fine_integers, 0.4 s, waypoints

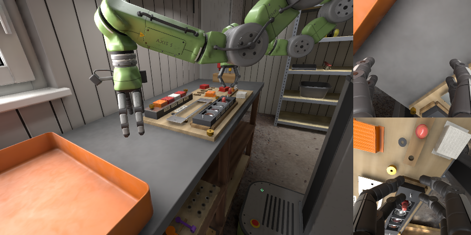R 391 -54 951, -7 20 -98, -93 -37 -1, 25, tips 18 -20 147, 18 21 146, -18 20 146, -18 -20 146. L 488 518 968, 0 0 -100, 69 -72 0, 126, tips 18 74 147, 18 -74 147, -18 -74 147, -18 74 147. Base. Camera 144 801 1152, 52 -75 -40, -83 -55 -6
39146,-5449,95087,-24860,16860,2504,2479,1821,-2019,14679,1842,2060,14624,-1842,1959,14621,-1842,-1999,14642,48821,51831,96762,29109,11712,42,12610,1842,7400,14658,1842,-7408,14654,-1842,-7408,14654,-1842,7407,14654,0,0,0

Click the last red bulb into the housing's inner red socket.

40549,-12243,94243,-22911,19349,2196,2514,1822,-2039,14683,1842,2106,14628,-1842,1929,14611,-1842,-1961,14649,48837,51875,96716,29110,11713,43,12610,1842,7402,14657,1842,-7409,14653,-1842,-7409,14653,-1842,7410,14653,3,1,-2
